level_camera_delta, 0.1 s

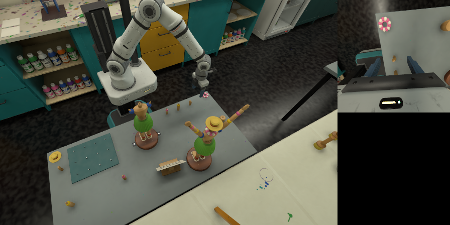R 194 819 744, -1 100 0, 45 0 -89, 75. Base. Camera 1662, 1 82 57, 100 -1 0

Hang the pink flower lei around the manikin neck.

R535536533500500499500 B500500500
